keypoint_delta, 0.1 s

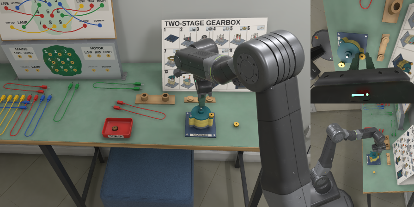R 114 771 755, 0 100 0, -7 0 100, 18. Base. Camera 861, -6 71 70, 100 8 0

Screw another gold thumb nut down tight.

R500501500476500490523500510 B500500500
